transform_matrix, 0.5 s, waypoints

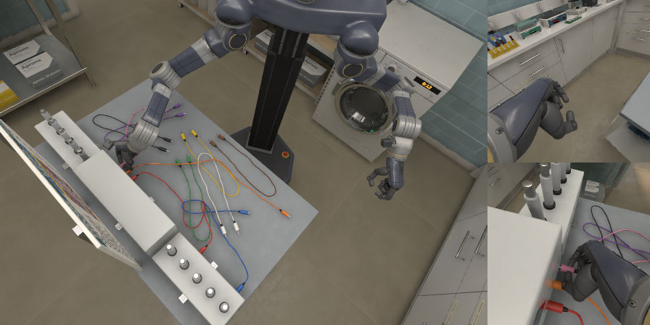R 545 -487 45, 48 -6 -88, -58 -77 -26, 2, tips 17 34 106, 19 57 107, 7 45 63, -10 43 56, -22 42 51. L 443 400 131, 24 -35 -91, -82 -57 0, 9, tips 17 -30 106, 18 -65 108, 7 -43 74, -10 -40 66, -21 -39 60. Base. Camera 920 -46 982, -48 -2 -88, -22 97 10
right matrix: 0.663 -0.576 0.477 0.545 -0.629 -0.775 -0.061 -0.487 0.405 -0.260 -0.877 0.045; gripper: 0.002; thumb: 0.017 0.034 0.106; index: 0.019 0.057 0.107; middle: 0.007 0.045 0.063; ring: -0.010 0.043 0.056; little: -0.022 0.042 0.051
left matrix: 0.520 -0.819 0.243 0.443 -0.741 -0.574 -0.348 0.400 0.425 0.001 -0.905 0.131; gripper: 0.009; thumb: 0.017 -0.030 0.106; index: 0.018 -0.065 0.108; middle: 0.007 -0.043 0.074; ring: -0.010 -0.040 0.066; little: -0.021 -0.039 0.060
base: 0.000 0.000 0.000

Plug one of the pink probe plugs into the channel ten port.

right matrix: 0.585 -0.663 0.467 0.554 -0.703 -0.702 -0.116 -0.493 0.405 -0.260 -0.876 0.046; gripper: 0.000; thumb: 0.021 0.054 0.094; index: 0.023 0.037 0.094; ring: -0.010 0.043 0.055; little: -0.021 0.041 0.051
left matrix: 0.521 -0.818 0.243 0.443 -0.743 -0.575 -0.344 0.399 0.421 -0.002 -0.907 0.131; gripper: 0.010; thumb: 0.016 -0.030 0.106; index: 0.017 -0.064 0.108; little: -0.021 -0.039 0.059
